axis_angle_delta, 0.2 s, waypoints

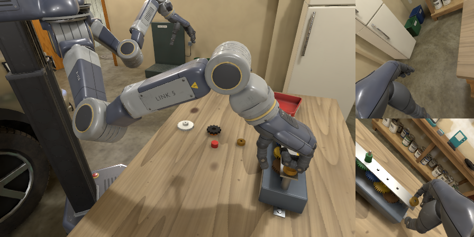R 455 -682 113, 2 -2 -100, 85 -52 2, 31, tips 15 17 124, 15 82 126, 7 43 74, -10 40 66, -21 39 59. L 542 132 186, 0 0 -100, -100 0 0, 96, tips 15 12 123, 21 -106 124, 4 -106 125, -13 -107 122, -28 -104 102. Base. Camera 174 -912 429, 25 81 -53, 95 -32 -5

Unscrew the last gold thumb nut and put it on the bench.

right position: 0.1 2.1 0.0; rotation: 0.56 0.23 -0.79 0.6; gripper: 2.2; thumb: 0.0 0.0 0.0; index: 0.2 -1.8 -0.2; middle: -0.1 0.0 0.0; ring: 0.0 0.0 0.0; little: 0.0 0.0 -0.1
left position: 0.0 0.1 0.0
base: 0.0 0.0 0.0
